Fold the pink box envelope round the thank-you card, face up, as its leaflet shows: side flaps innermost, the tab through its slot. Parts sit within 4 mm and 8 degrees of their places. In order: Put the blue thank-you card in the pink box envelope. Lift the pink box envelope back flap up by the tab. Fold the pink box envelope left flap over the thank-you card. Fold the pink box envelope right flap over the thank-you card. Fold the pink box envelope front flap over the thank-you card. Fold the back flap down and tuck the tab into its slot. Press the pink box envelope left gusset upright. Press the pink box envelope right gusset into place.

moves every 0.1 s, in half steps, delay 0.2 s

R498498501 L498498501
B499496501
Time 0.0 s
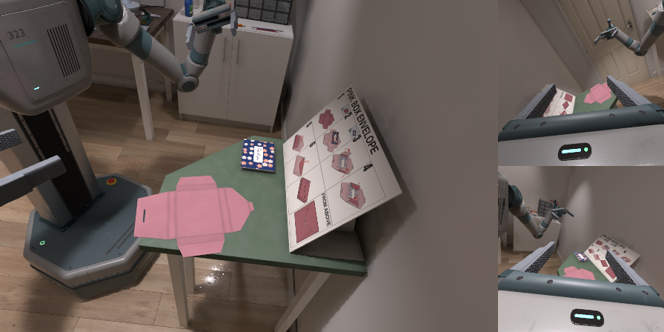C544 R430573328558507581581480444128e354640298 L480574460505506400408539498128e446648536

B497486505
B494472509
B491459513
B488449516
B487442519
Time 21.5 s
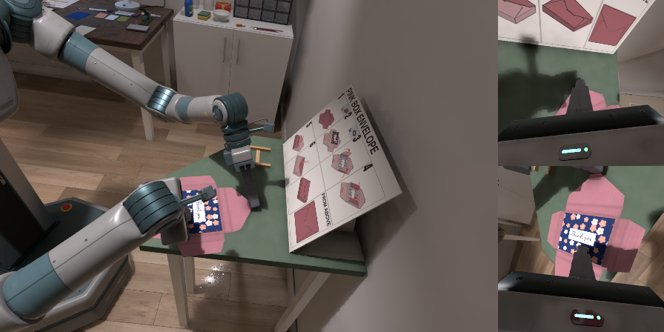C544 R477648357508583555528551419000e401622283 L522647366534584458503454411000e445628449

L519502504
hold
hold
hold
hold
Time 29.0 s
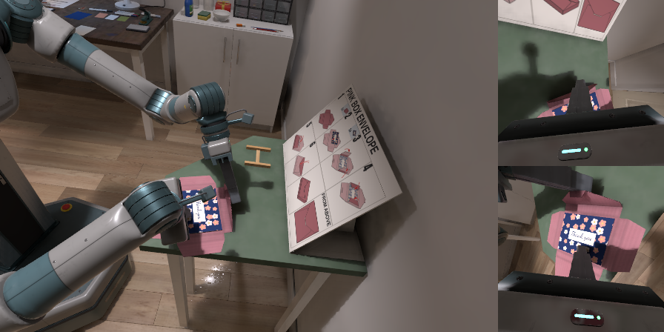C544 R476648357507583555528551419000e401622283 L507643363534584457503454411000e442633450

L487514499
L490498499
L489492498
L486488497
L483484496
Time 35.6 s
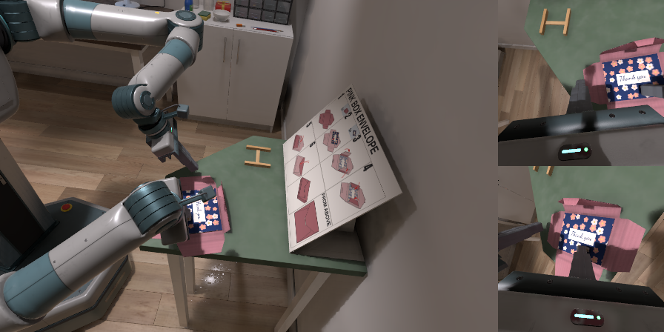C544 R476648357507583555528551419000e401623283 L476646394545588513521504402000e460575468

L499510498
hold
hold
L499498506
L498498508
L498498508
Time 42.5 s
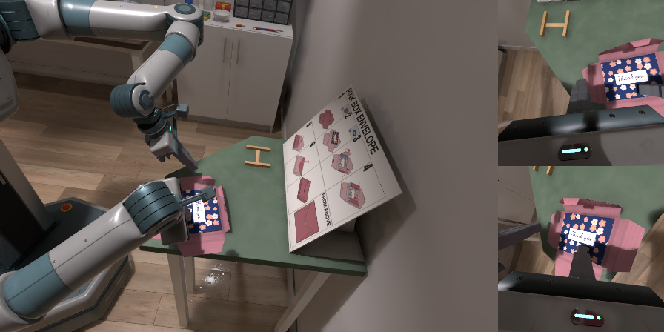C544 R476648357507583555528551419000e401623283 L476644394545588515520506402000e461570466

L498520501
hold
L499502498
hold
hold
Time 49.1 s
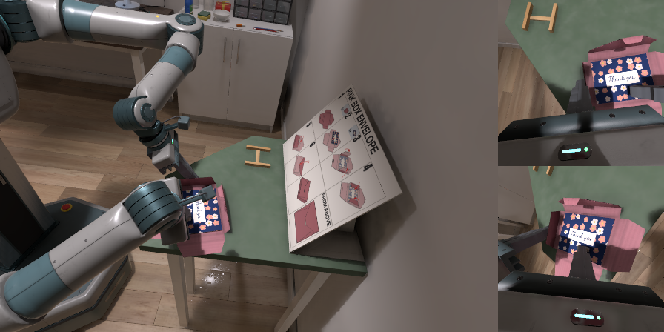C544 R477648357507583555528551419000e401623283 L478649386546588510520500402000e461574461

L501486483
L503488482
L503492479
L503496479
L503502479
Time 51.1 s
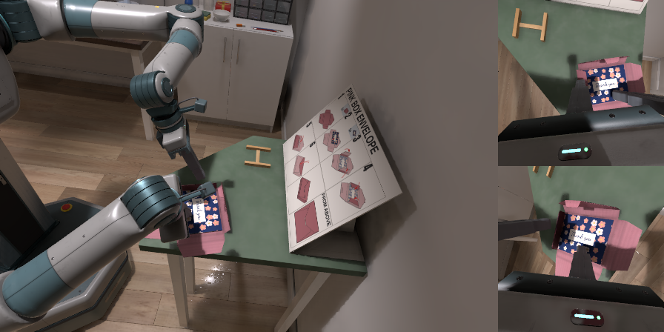C544 R478644355512586550528545415000e402619281 L484638379535593490516483403000e459571472

R530502421469512474500 L524510456461508520500
R531506418470512476500 L522524460461510520500e488550529
R531504418470512476500 L516536461461508520500
R531508418469512474500 L511546462466506517500
R529510422470512476500 L507550462475504513500
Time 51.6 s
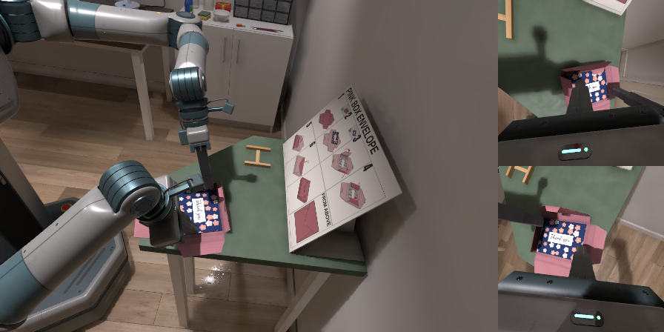C544 R484644339532591528526520406000e399616273 L490640370519590461515459410000e457581479

R520522442476508482500 L502542473485504507500
R511528465486506490500 L499530484
R503524486494502494500 L498518497
L497512499
R499504498 L497514502
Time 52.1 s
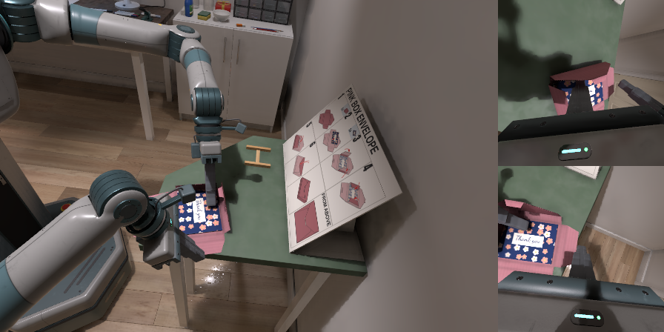C544 R489648326545589510521501402000e395616270 L491648364511585448516447417000e456589479

hold
hold
hold
hold
hold
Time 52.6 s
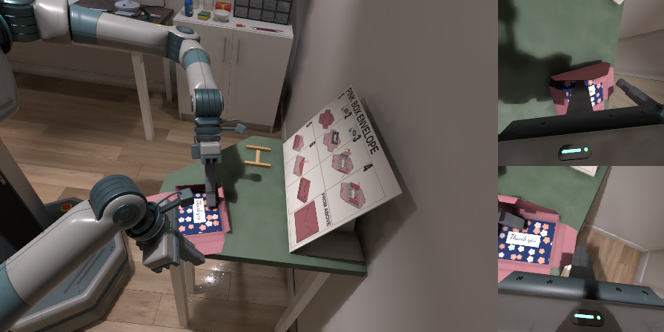C544 R489649326546588510521500402000e395617270 L491648364511584447516446417000e455589480

hold
R501498502
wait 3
R498504504492500498500
R497506507485500498500
R496506512479500497500
R496502512482500497500
R497498509487500499500
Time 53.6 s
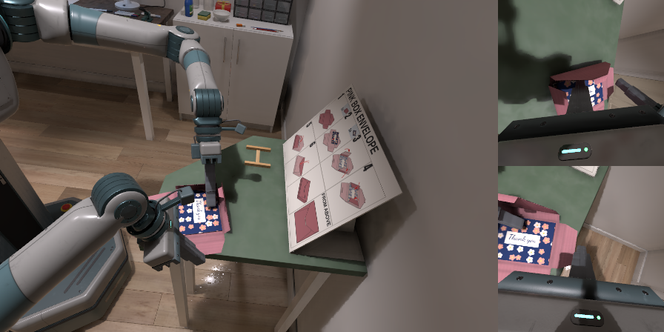C544 R490650327547588505521495402000e397617271 L491648364511584447516446417000e455589480

hold
R497496507
R497494507
R497490507
R497486507
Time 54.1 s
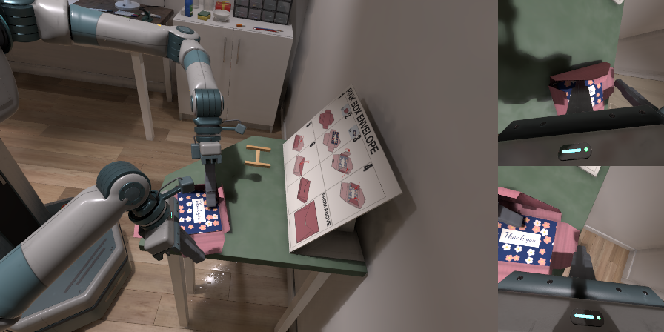C544 R489650327548588498520487403000e398616273 L491648364511584447516446417000e455589480

R497480509
R498478511
R495474515
R496474517e510498512
R496474519e511498514
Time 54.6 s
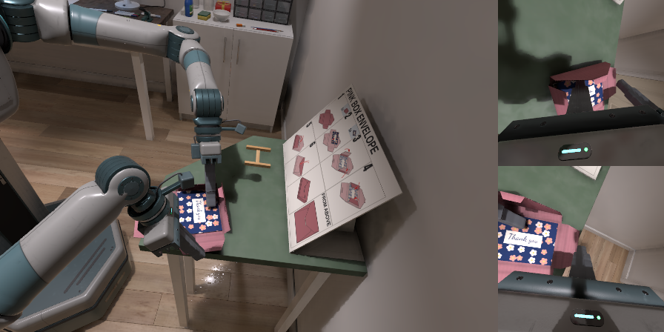C544 R489646328548588498520487403000e400614273 L491648364511584447516446417000e455589480

R495480518
R498490504506500501500
R501502487510500501500
R504518473513500501500
R504530473515500502500
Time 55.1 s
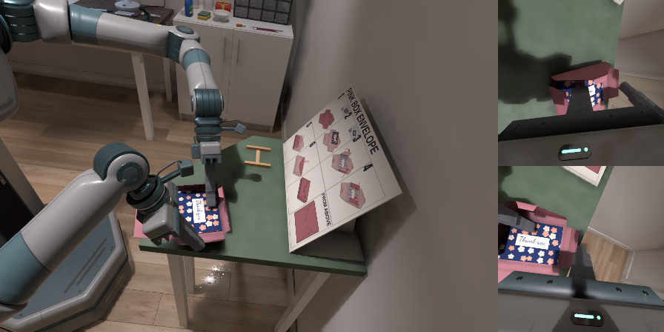C544 R489642331547588500521488403000e401614274 L491648364511584447516446417000e455589480

R503534482515500502500
R500532493514500503500
R499520498
hold
hold
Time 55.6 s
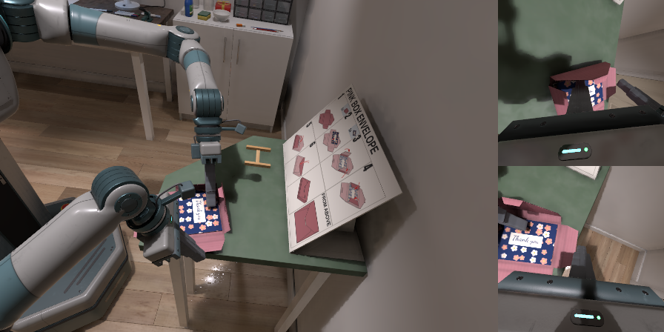C544 R489648327546589509521499402000e396617271 L491648364511584447516446417000e455589480

hold
R499500506
R498500511
R497492514
R497484514
R495476518
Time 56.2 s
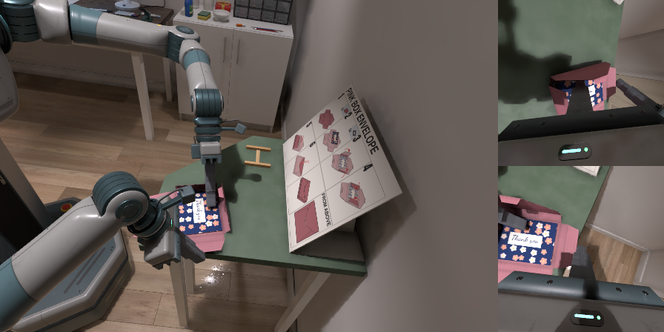C544 R489649328546589509520500402000e396618272 L491648364511584447516446417000e455589480

R493476523
R492482529
R493490533
R492500536
R494508535
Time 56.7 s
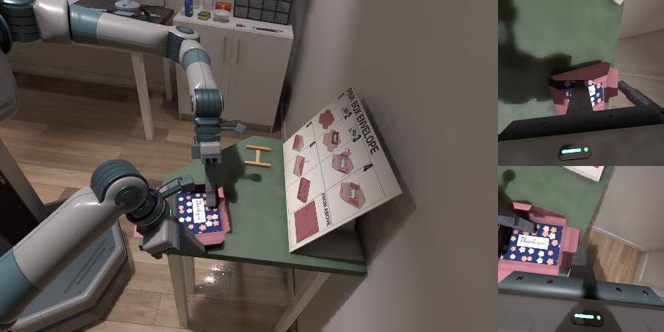C544 R488645331546588509520499402000e399616274 L491648364511584447516446417000e455589480

R493514530
R494518528
R494518520
R497516509
R498508494
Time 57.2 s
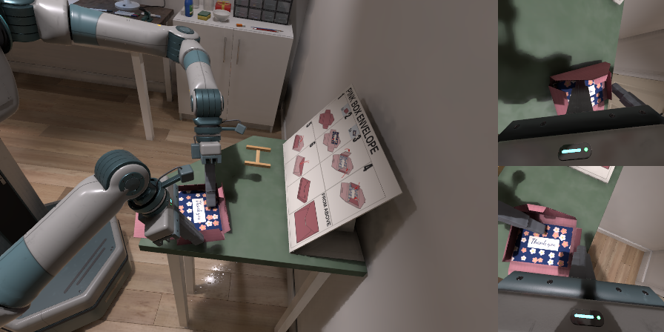C544 R487647338546588509521500402000e400618277 L491648364511584447516446417000e455589480

R503502482
R504504476
R503508479
R499508491
R498506501
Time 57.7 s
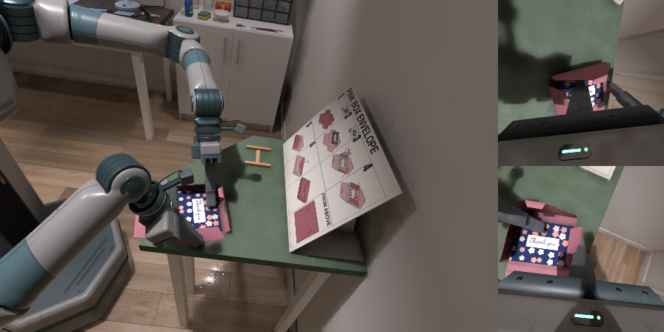C544 R488649336546589509521500402000e398619276 L491648364511584447516446417000e455589480

R498498508
R498492508
R498488511
R497484514
R496484517
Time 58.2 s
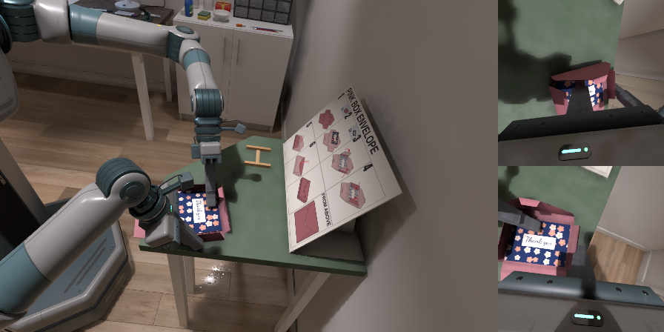C544 R488649336546589509520499402000e399619276 L491648364511584447516446417000e455589480

R497486521
R495490522
R495494525
R495500525
R496506524
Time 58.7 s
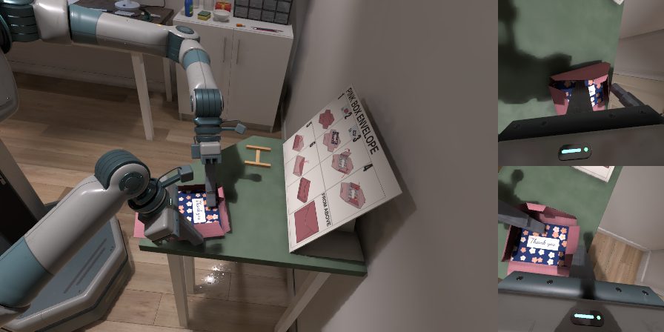C544 R487646338546589508520499402000e400617277 L491648364511584447516446417000e455589480

R496510519
R496512517
R499512513
R498512508
hold
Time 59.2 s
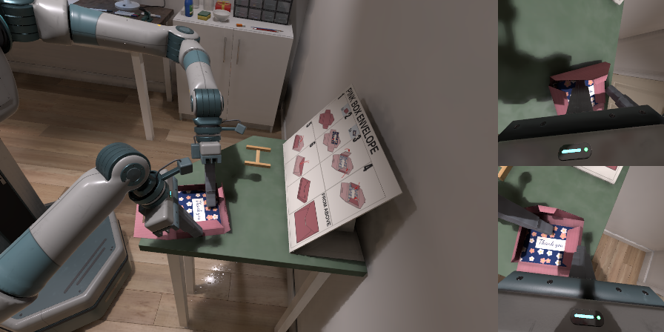C544 R486646342546589509521500402000e401618279 L491648364511584447516446417000e455589480

R500502500
R501492494
R499476487501500502500
R474460478508498509500
R442452480516496521500
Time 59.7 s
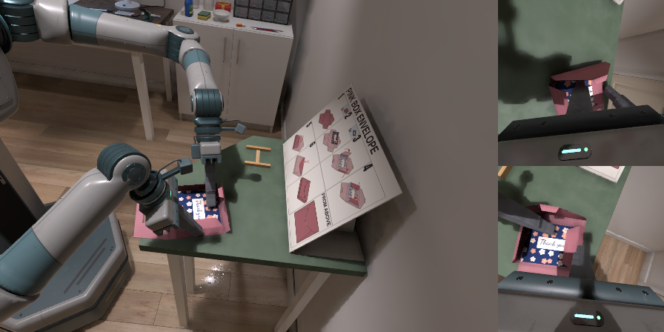C544 R486647343545589509521500402000e401618279 L491648364511584447516446417000e455589480

R416466492522494531500
R402482510525492536500
R396502526526490538500e479502475
R392510536528490539500e477504475
R392516539528492539500
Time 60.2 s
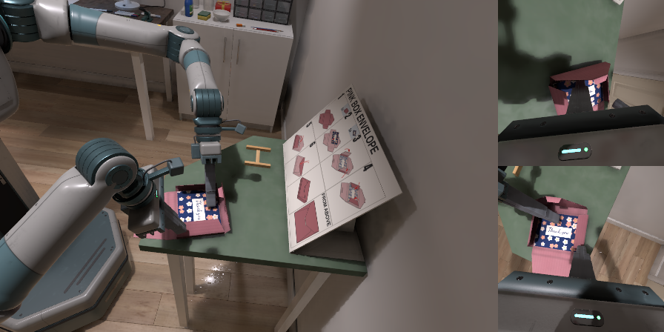C544 R472640341529593522523516404000e398616273 L491648364511584447516446417000e455589480

R391516541528492539500e475514480
R390518540528492539500e473512477
R396518538526492538500e471518481
R420528527521494529500
R448536519515496519500
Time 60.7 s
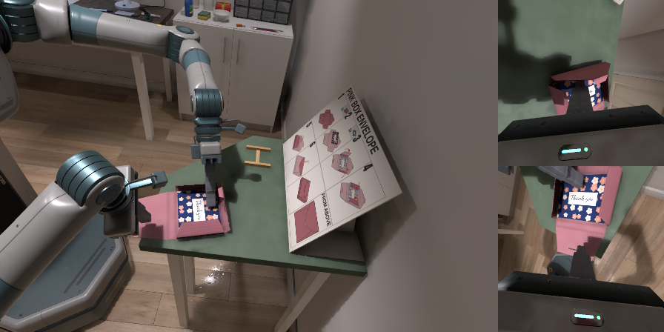C544 R449644349501591541521540411000e392618268 L491648364511584447516446417000e455589480

R475530509
R489516505503498505500
hold
hold
hold
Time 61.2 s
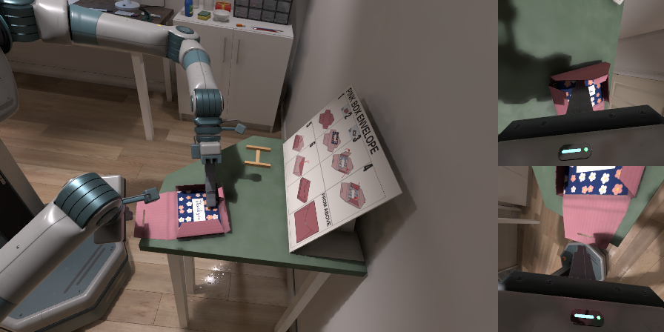C544 R441649352490587549518550415000e389623267 L491648364511584447516446417000e455589480

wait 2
R503504501498500508500
R506508501497500514500
R509506503496500519500e529484519
R511502502496500517500e530476514
R510498501498500511500e525472505
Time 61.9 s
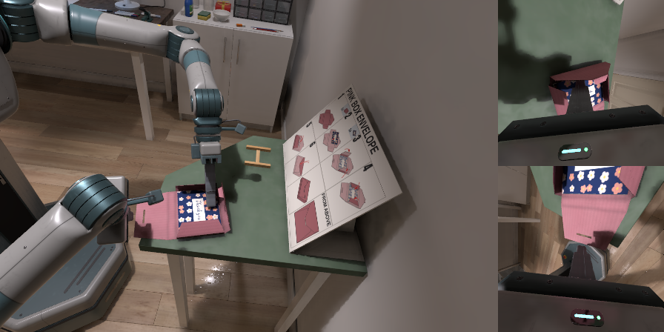C544 R441650352485587548515550415000e391622269 L491648364511584447516446417000e455589480

R504498500e515476498
R503494501e508482495
R503492501
R503488501
R503484501
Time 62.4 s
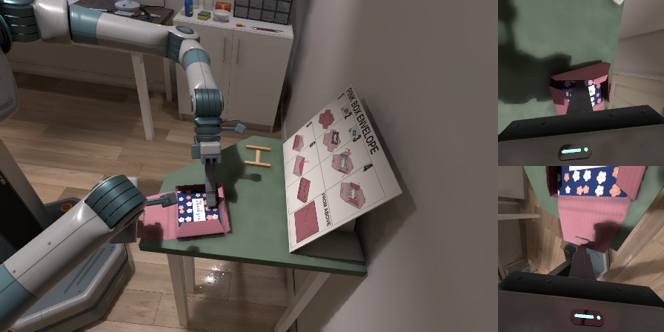C544 R442650353479586547512550414000e395617269 L491648364511584447516446417000e455589480

R506476501
R507470500
R511462502
R517458504
R524456504
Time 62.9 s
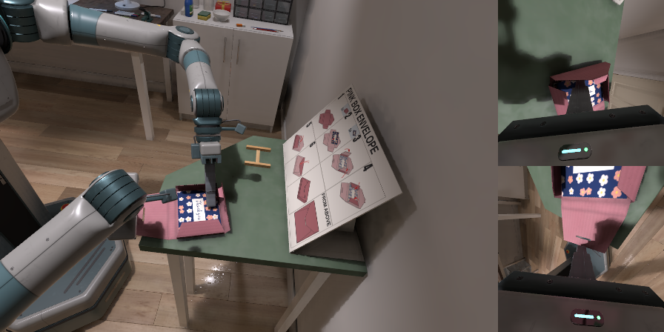C544 R443645353479586547512550414000e396615269 L492648364511584447516446417000e455589480

R528456506
R533458507e529460512
R533464507e525450503
R508478502501502494500
R479498497502500492500
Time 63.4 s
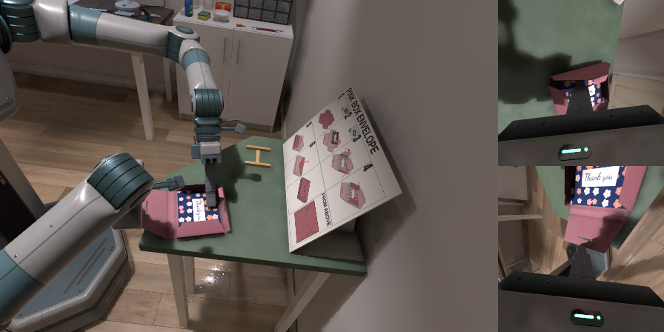C544 R448636354479586546512550414000e402607271 L492648364511584447516446417000e455589480

R456528490503500486500 L496514500503500501500
R450552489504500483500
R463568490505500485500
R479570497504500488500
R493550500502500492500
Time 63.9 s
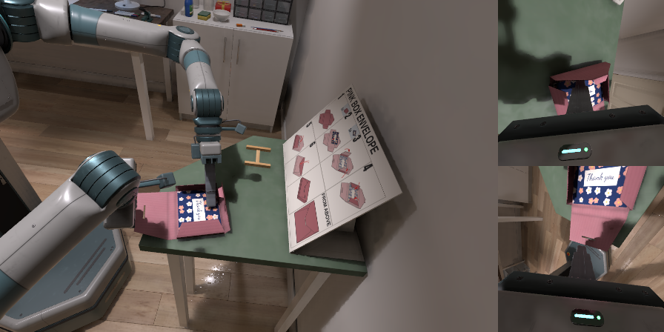C544 R443640353486587548516550415000e393611264 L492648364511584447516446417000e455589480

L497514502
hold
hold
hold
R507498500
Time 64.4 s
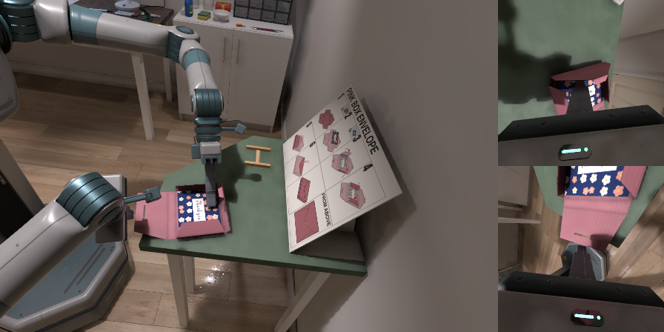C544 R441648352490587549518550415000e390615263 L492648364511584447516446417000e455589480

R514496503
R518482503
R517468504
R521458503
R525456505
R530462507
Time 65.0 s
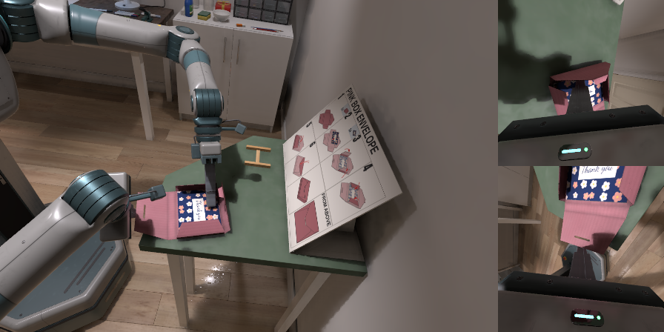C544 R444645353490587549518550415000e393612264 L492648364511584447516446417000e455589480

R536468508
R543482508
R550498511
R552520511
R552538511
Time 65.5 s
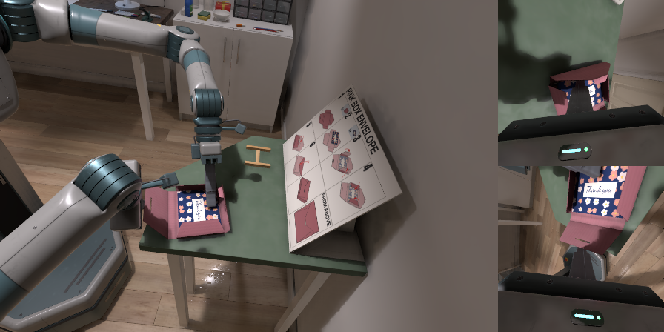C544 R451638354490587549518550415000e399608269 L492648364511584447516446417000e455589480

R541548509
R529550505
R515542502
R510530501
R508516502
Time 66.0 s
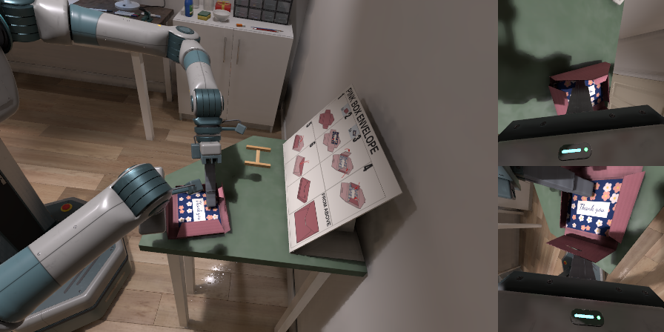C544 R461647356489586549518550415000e402611274 L492648364511584447516446417000e455589480

R508506502
R508498502
R511492502
R512486504 L496514500
R514484503
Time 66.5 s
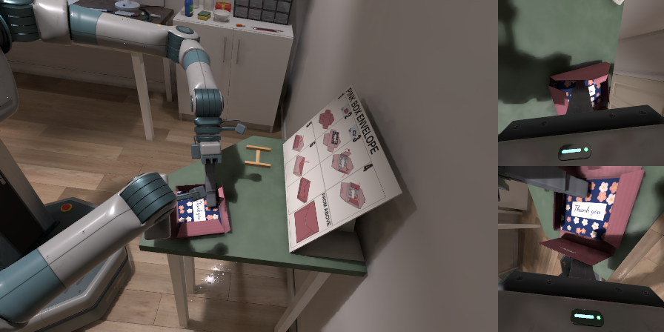C544 R462649356489587549518550415000e403611275 L492648364511584447516446417000e455589480

R515482505
R518486505
R519490504
R518494505
R515498505
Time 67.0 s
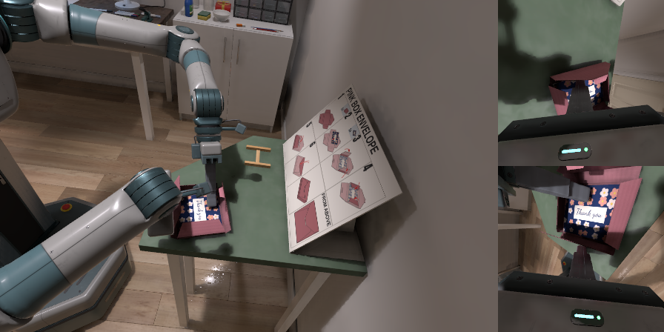C544 R464646357489587549518550415000e405609276 L492648364511584447517446417000e455589480

R509498503
R497492499
R486486497
R478474495
R480468494
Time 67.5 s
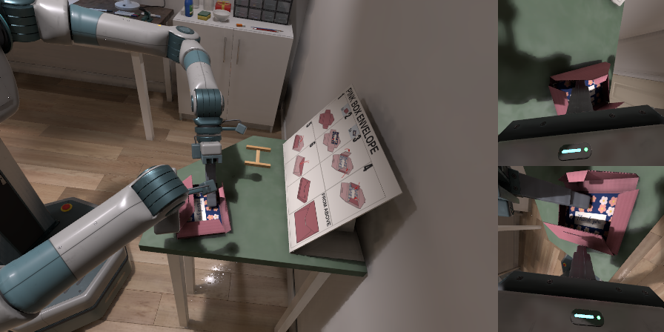C544 R466645358490587549518550415000e405608277 L492648364511584447517446417000e455589480

R493472497
R510484501
R520498506
R522506505
R519510504
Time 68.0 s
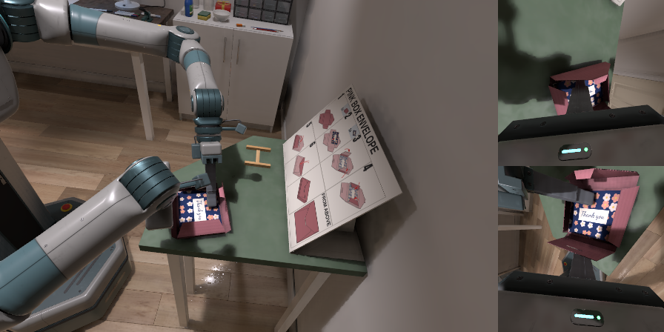C544 R465641357490587549518550415000e406606276 L492648364511584447517446417000e455589480

R517510504
R514510503
R514512503
R514512503
R513512501
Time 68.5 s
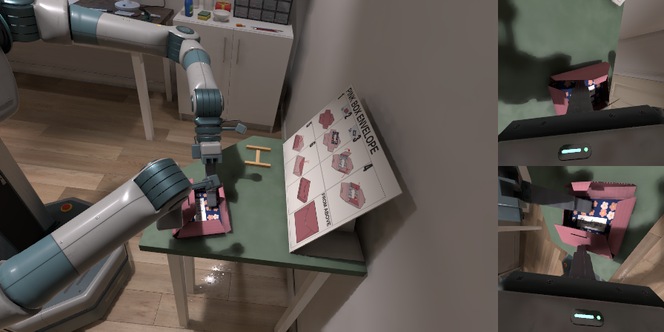C544 R469642358490587549518550415000e408606279 L492648364511584447517446417000e455589480

R508510502
R506508501
R503508501
R500506500
R497506499
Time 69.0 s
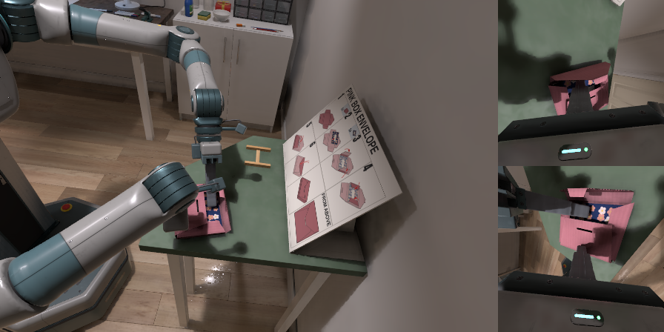C544 R471645358490587549518550415000e408606281 L492648364511584447517446417000e455589480

R497508499
hold
hold
hold
L494510502
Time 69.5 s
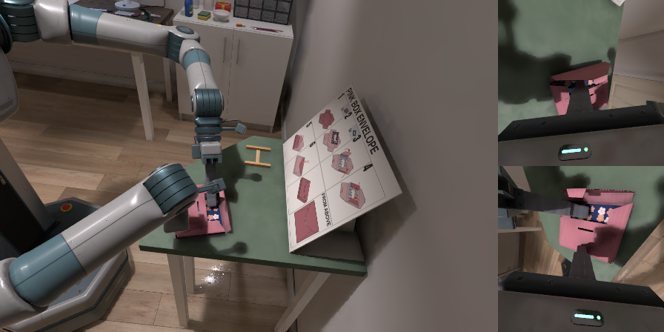C544 R471645358490586549518550415000e408606280 L492648364511584447517446417000e455589480

R500506500 L494492506504500502500
L495468515507500503500
R503506501 L493436530
L489408543
L492406548501500497500
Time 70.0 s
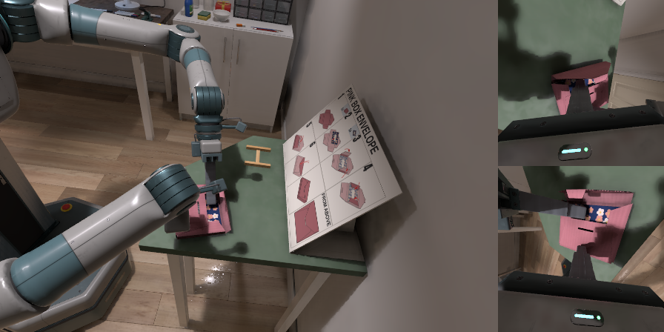C544 R472645359490586549518550416000e408606281 L491644366510585449517448416000e455586481

L506416546502502496500e492452536
L536444534503502493500
L564476523503500491500
L580510506503500491500
L577532491502500489500
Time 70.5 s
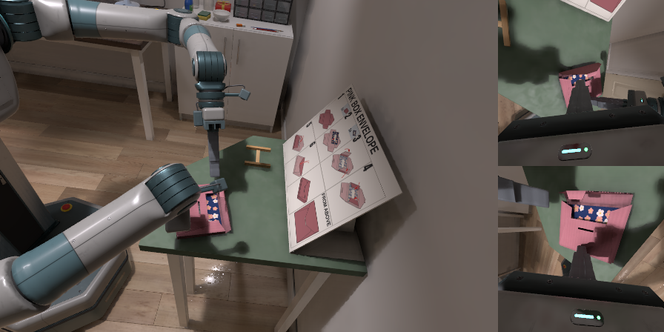C544 R472645359490586549518550415000e409606281 L496629375513586450515449415000e454578487

L554548470
L526552459
L499546458
L481534467
L472520478502498499500
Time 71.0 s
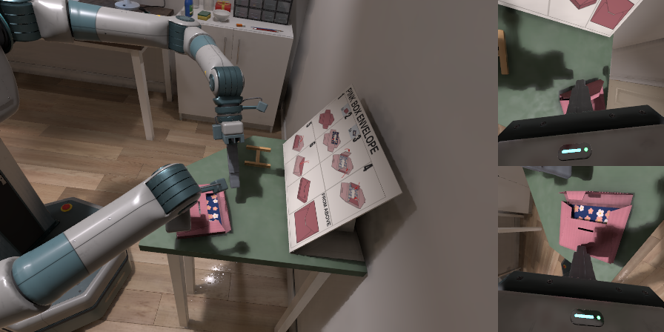C544 R472645359490586549518550415000e409606281 L506638370517586451512449415000e457582479

L469510489
L472504494504500500500
L476504496503500501500
L479506497
L481508496
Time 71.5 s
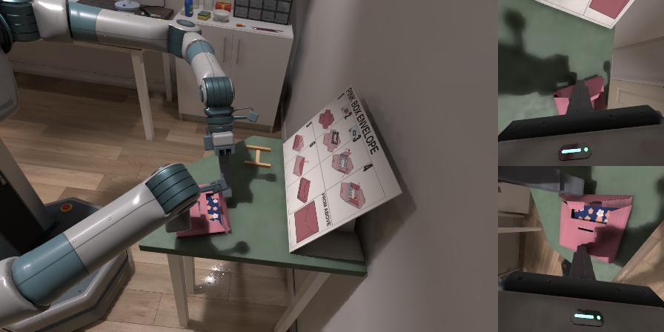C544 R472645359490586549518550415000e409606281 L501641367518586453513450414000e457583478

L481508496
L483508496
hold
L493504497
hold
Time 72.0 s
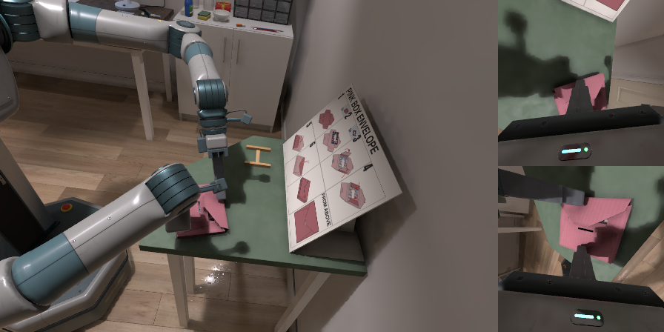C544 R472645359490586549518550415000e409606281 L498643366517586453513450414000e457585478

hold
L497498499
hold
hold
hold
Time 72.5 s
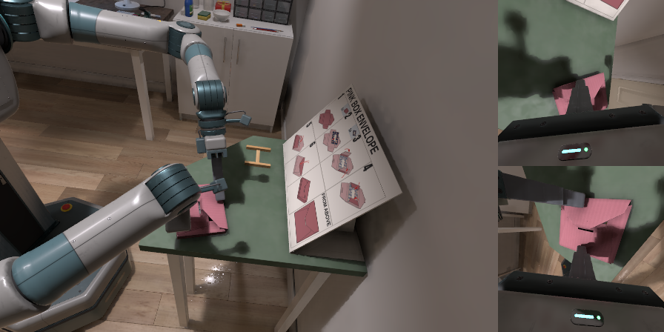C544 R472645359490586549518550415000e409606281 L497643366517586453513450414000e457585478

hold
hold
L497500499
L494500499
L493502497
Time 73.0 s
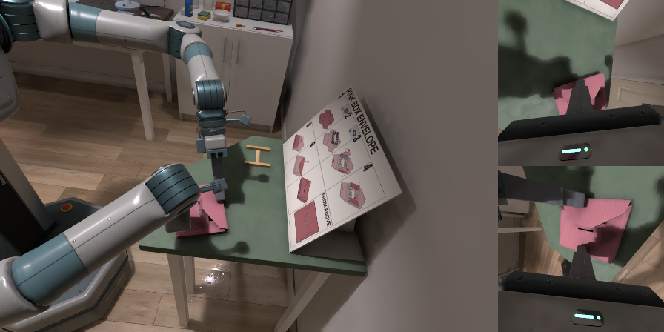C544 R472645359490586549518550415000e409606281 L497643366517586453513450414000e457585478

L494502499
L494504499
L494504499
L494504499
hold
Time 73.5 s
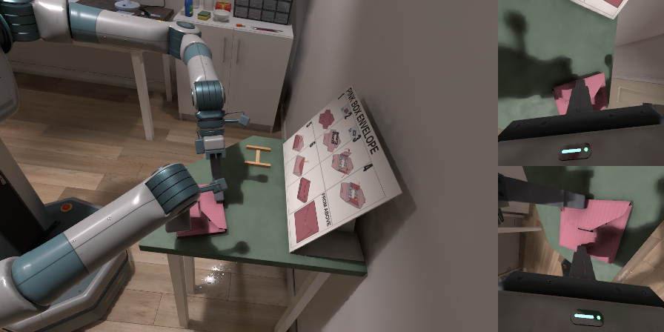C544 R472645359490586549518550415000e409606281 L496644366517586453513450414000e456585478

L497504499
L497506499
hold
hold
hold
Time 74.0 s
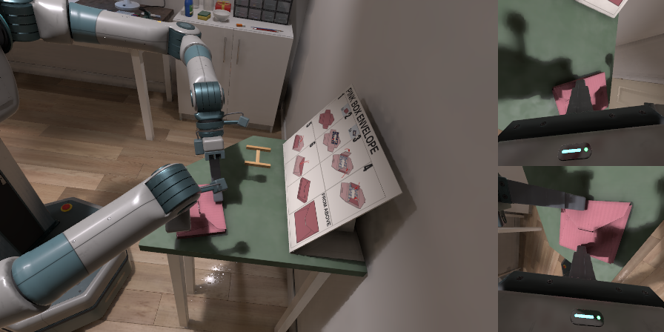C544 R472645359490586549518550415000e409606281 L496644366517586453513450414000e456586478

hold
R505490490493502493500 L494486509508498495500e506476494
R515476479488504484500 L486472519515496490500e507462493
R530474462481508474500 L473472532526492486500
R536480453478508466500 L462480541531490482500
R540492448476508463500 L456494547536490482500
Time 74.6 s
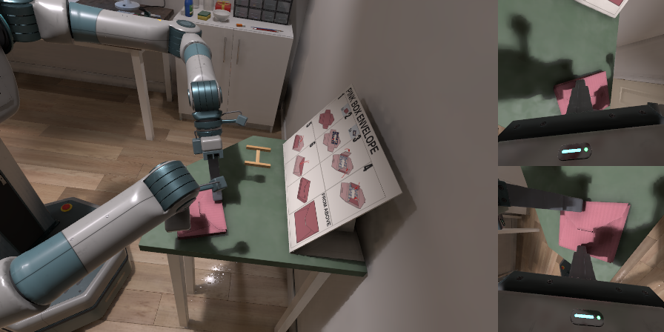C544 R474643357495589546519546413000e408604279 L495642367521588457512454412000e457581478

R544496443476508463500 L456498550538490481500
R545498445475510464500 L456500550538490481500
R544498443475510464500 L456500550538490481500
R542504447475508464500 L459508548538490481500
R538514452476508463500 L463518543536490482500
